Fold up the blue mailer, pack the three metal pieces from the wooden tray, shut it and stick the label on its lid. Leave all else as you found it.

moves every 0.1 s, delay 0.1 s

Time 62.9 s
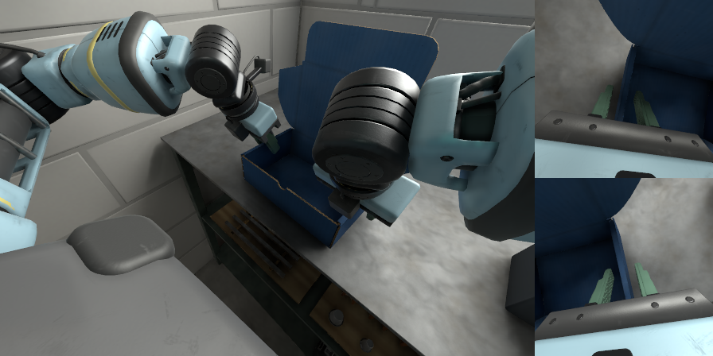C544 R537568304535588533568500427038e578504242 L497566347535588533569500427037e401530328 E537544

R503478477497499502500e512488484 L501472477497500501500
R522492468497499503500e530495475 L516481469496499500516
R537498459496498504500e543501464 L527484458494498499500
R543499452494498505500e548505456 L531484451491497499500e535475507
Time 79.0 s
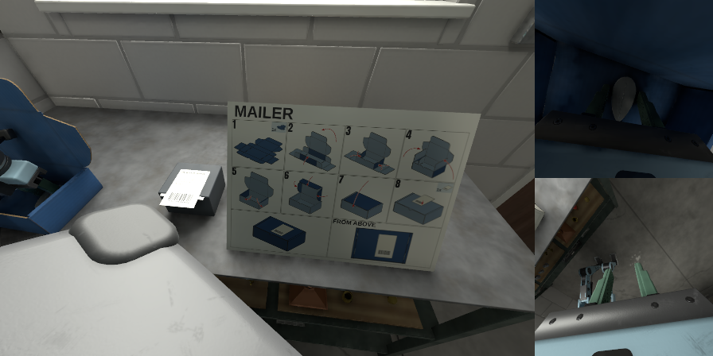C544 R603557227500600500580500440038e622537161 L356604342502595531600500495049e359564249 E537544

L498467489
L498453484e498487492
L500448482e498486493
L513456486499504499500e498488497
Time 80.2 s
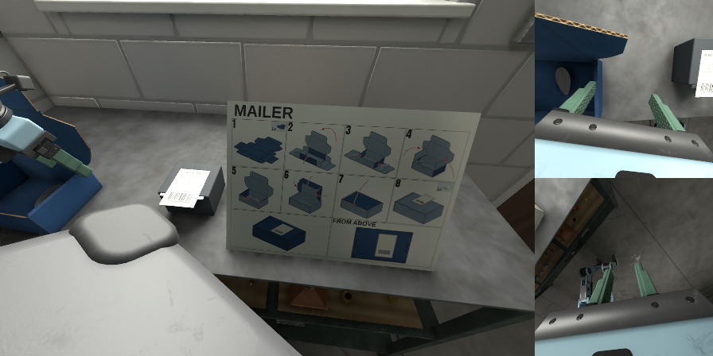C544 R603557227500600500580500440038e622537162 L399574332513596526593497464094e357555255 E537544

L567498514500514497500e505490553
L566498519500515497500e510488559
L564498523501515497500e516486561
L562498528501514497500e521485560
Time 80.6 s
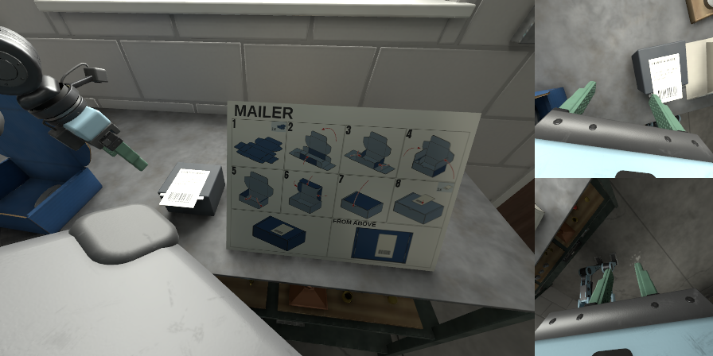C544 R603557227500600500580500440038e622537161 L427572338521595523584495445094e359550277 E537544

L560498532501515497500e527486560
L558499535502515497500e531489555
L556499538503515496500
L554500540503515496500
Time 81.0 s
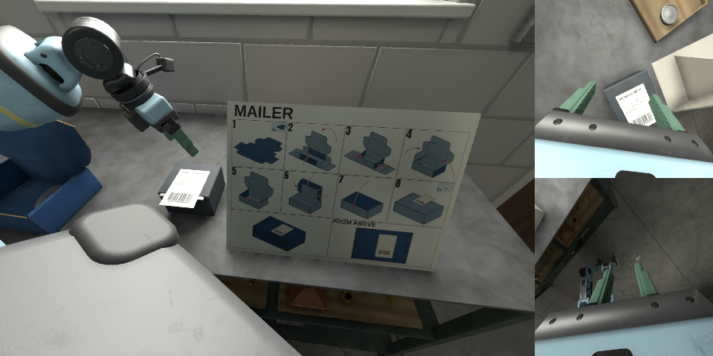C544 R603557227500600500580500440038e621537161 L453571352530594519569492428094e370544303 E537544

L553501542503515496500
L552502543504515497500
L551503543504515497500e544494535
L552505543504514496500e546494531
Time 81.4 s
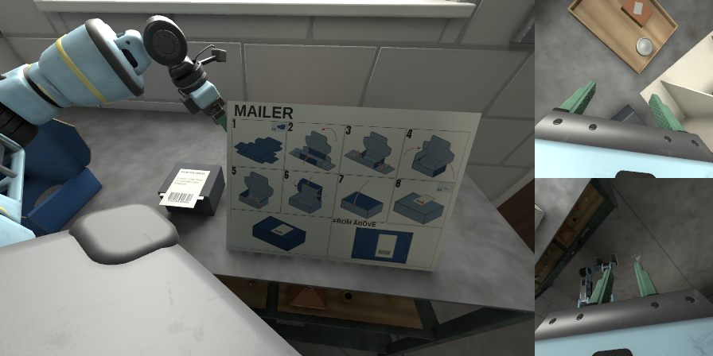C544 R603557227500600500580500440038e622537161 L478572372539591513548492413094e393541326 E537544

L552507542505514496500e550496528
L553510540505514496500
L554512537505513495500
L551517531505512496500
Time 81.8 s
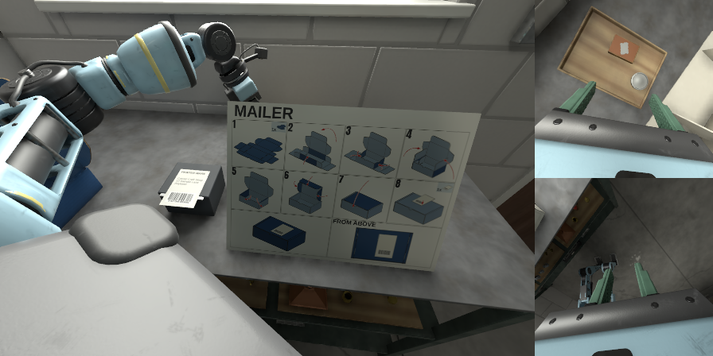C544 R603557227500600500580500440038e622537161 L499575386546588509530494405094e410540334 E537544

L545519524505511496500
R500500500 L536520517505509497500
L525519511504506498500
L513512506503503498500
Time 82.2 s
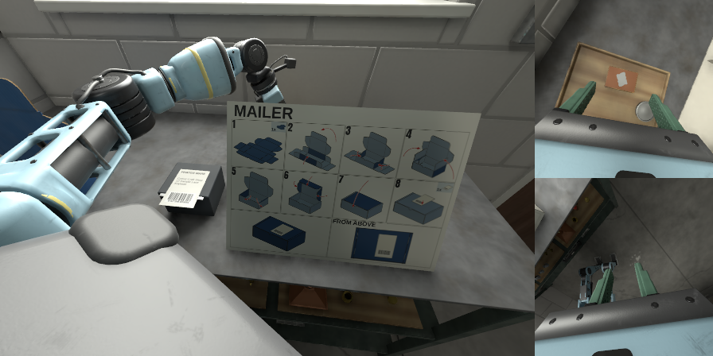C544 R603557227500600500580500440038e621537161 L518584395552585507514499401094e433545340 E537544

L503505502501501499500
hold
hold
L506511501e503501499
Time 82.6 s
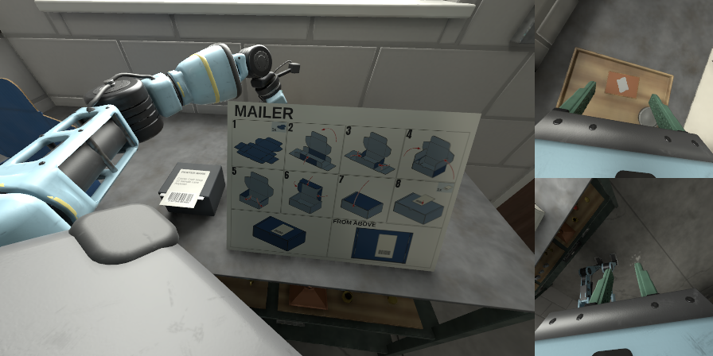C544 R603557227500600500580500440038e622537161 L519585396553585507513500401094e434546340 E537544

L512523501
L513530501
L511531501
L507527500
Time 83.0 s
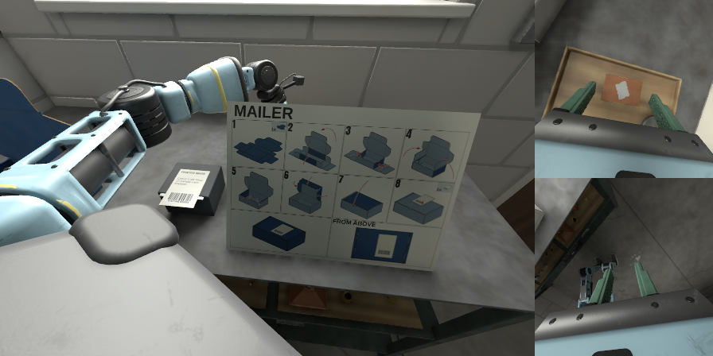C544 R603557227500600500580500440038e621537161 L523595396553585507513500401094e437549340 E537544

L504520500
L501511500
hold
hold
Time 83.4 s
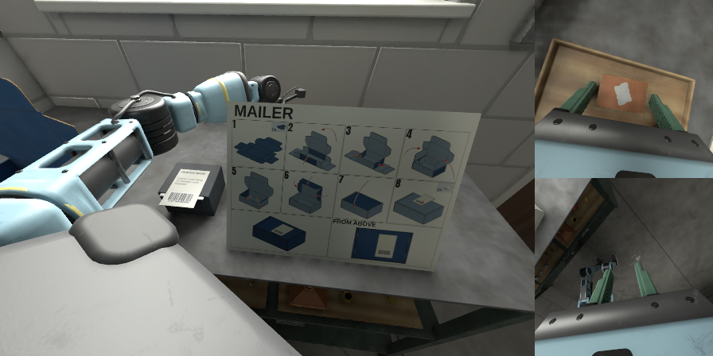C544 R603557227500600500580500440038e622537161 L525602396553585507513500401094e440553340 E537544

L500500500500500500464
hold
hold
hold
hold
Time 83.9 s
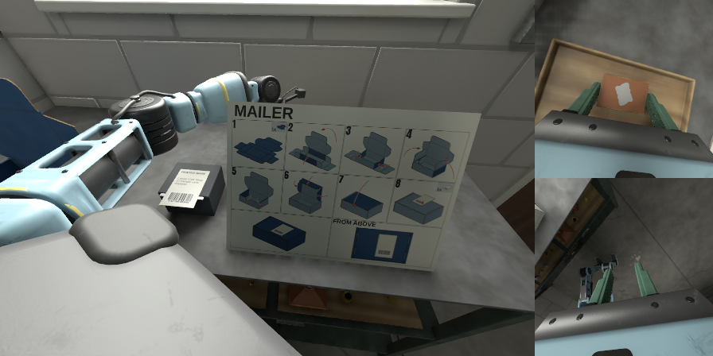C544 R603557227500600500580500440038e622537161 L525602396553585507513500401079e440553340 E537544

hold
L500485500
L499470499
L493460495500499501500e487479500
L484460488500498502500e477477500
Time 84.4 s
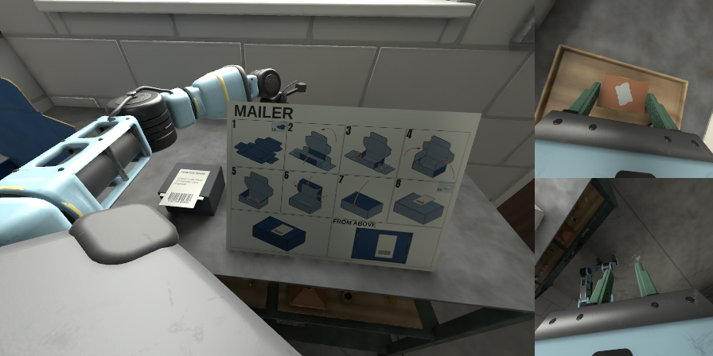C544 R603557227500600500580500440038e621537161 L525596396553585507513500401079e439550340 E537544

L470461478499498502500e459480496
L458465470498498502500
L450471466498498502500
L446476464499498502500
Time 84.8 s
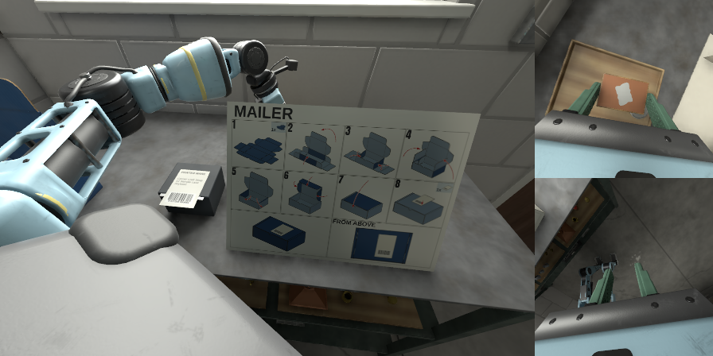C544 R603557227500600500580500440038e622537161 L510578386550586508517500401079e417541337 E537544

L445480464499499502500
L444483465498499502500
L444486465
L443488466499499502500
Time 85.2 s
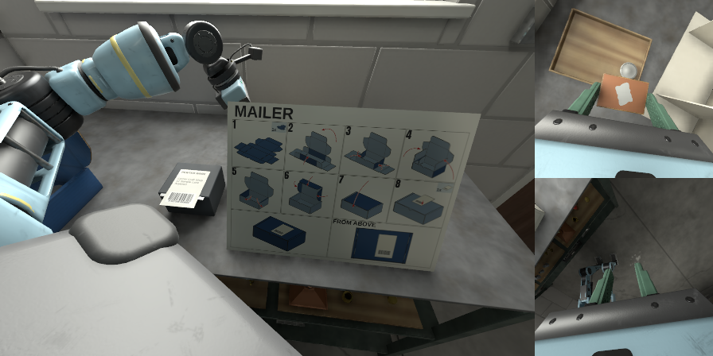C544 R603557227500600500580500440038e622537161 L486570370547588509520499402079e393541326 E537544

L443489467499498502500
L442490468498498501500
L441491467498499501500
L440492468499499502500e463510453
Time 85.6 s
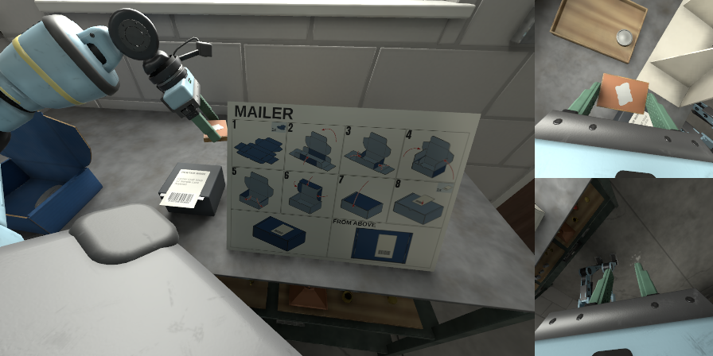C544 R603557227500600500580500440038e622537161 L465566358545589510522499403079e378542313 E537544

L438493469499499502500e468514451
L438495469499499502500e473514449
L437496471499499502500e477514448
L437497472499498502500e482515449
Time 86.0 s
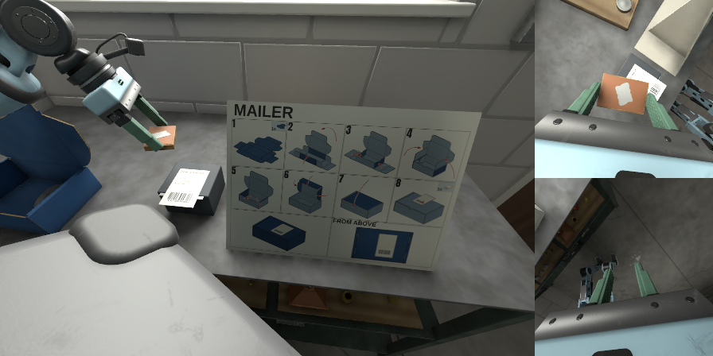C544 R603556227500600500580500440038e622537161 L438563344543590510524499403079e364546291 E537544

L436497473499498502500e486513449
L437498475499499502500e490501448
L441499478499499502500e492489448
L445500481499498502500e496489457
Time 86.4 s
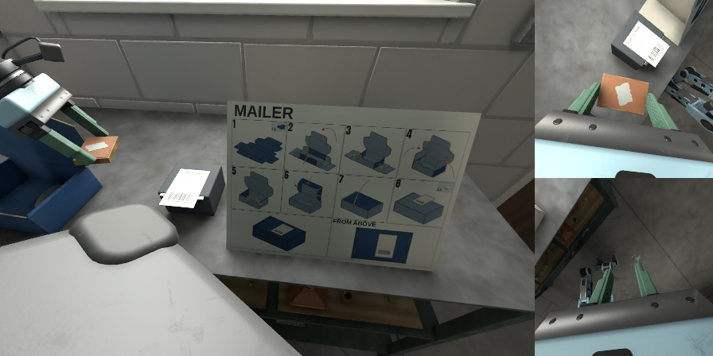C544 R603557227500600500580500440038e622537161 L409563332540591510527499404079e357550263 E537544

L444501483499498502500e499492464
L440502485499498502500e500489465
L436504486499498503500
L433506489500498503500
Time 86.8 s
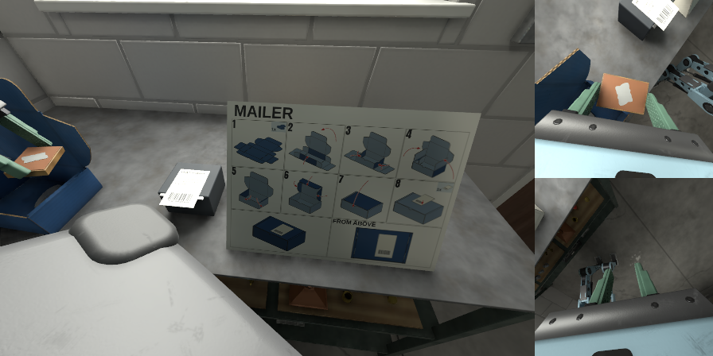C544 R603558227500600500580500440038e622537161 L384564325538592510530498405079e357547249 E537544

L432510495500497503500e502487489
L432514502499497503500e500484502
L438519515499497504500
L447527526499496505500
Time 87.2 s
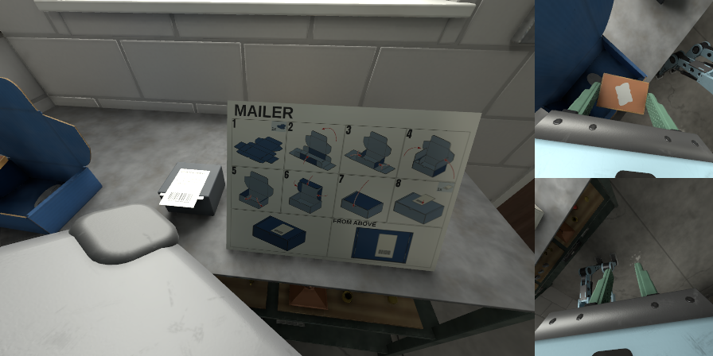C544 R603557227500600500580500440038e621537162 L355568324534593511534499406079e357542250 E537544

L465535529499496505500
L482539526500497504500
L494540517
L499540508
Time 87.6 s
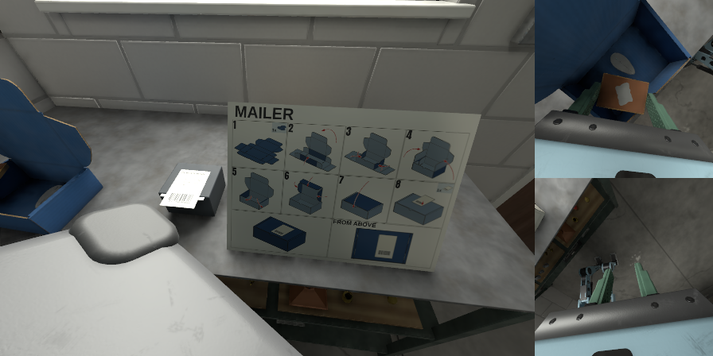C544 R603557227500600500580500440038e622537161 L342581334530595511538499407079e357544258 E537544

L500539504
L500537503
L501530503
L501522502500500500510
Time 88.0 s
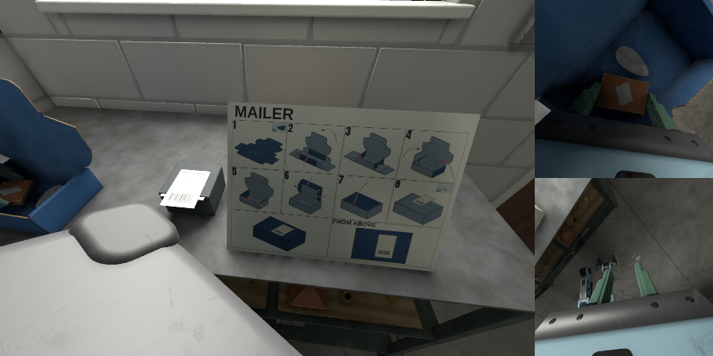C544 R603557227500600500580500440038e622537161 L342600336529595512538500408079e357550259 E537544

L500512501
hold
L500500500
hold
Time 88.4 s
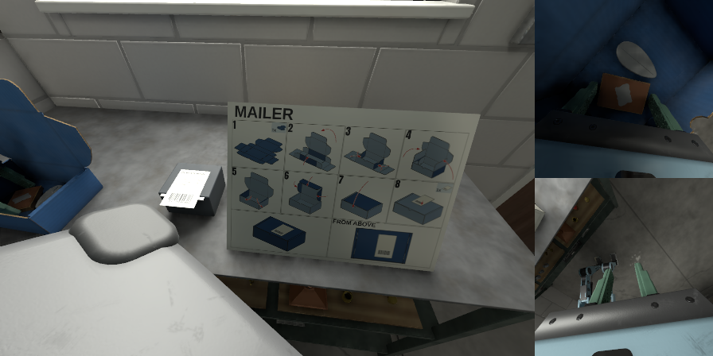C544 R603557227500600500580500440038e622537161 L342604337529595512538500408089e357551260 E537544

hold
hold
L500484499
L500467498
L500454497e499485500
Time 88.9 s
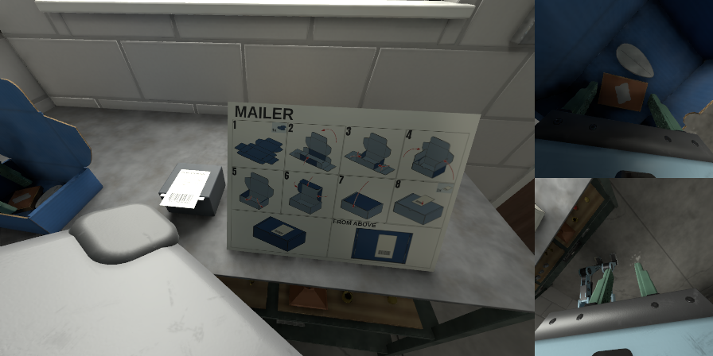C544 R603557227500600500580500440038e622537161 L342599336529595512538500408089e357550259 E537544

L502449496500499500500e500486498
L515458493498496500500
L530472488495492500479
L546484485494490500500
